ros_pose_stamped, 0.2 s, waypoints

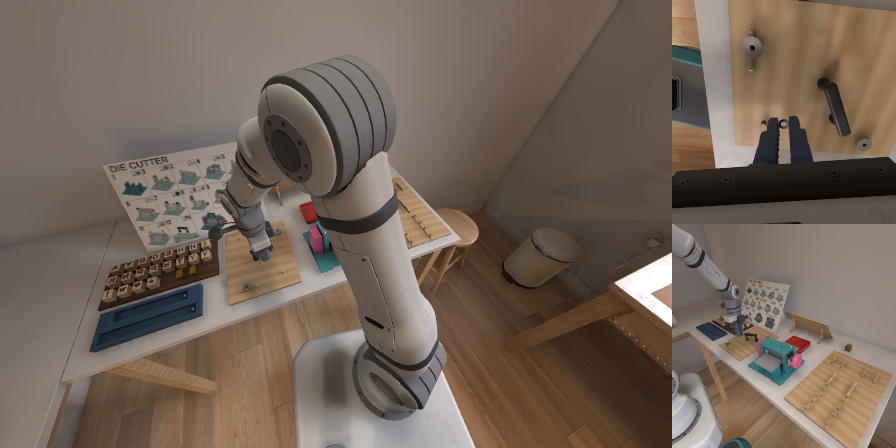R 413 275 90, -1 1 -100, 94 34 0, 10. Base. Camera 1 135 657, 65 -13 -75, -19 -98 0
pose: {position: {x: 0.4128, y: 0.2746, z: 0.0896}, orientation: {x: -0.575, y: -0.818, z: -0.001, w: 0.004}}
gripper: {position: 0.0104}
base: {forward: 0.0000, left: 0.0000, turn_left: 0.000}

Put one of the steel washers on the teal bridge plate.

pose: {position: {x: 0.4206, y: 0.2250, z: 0.1084}, orientation: {x: -0.575, y: -0.818, z: 0.002, w: 0.003}}
gripper: {position: 0.0079}
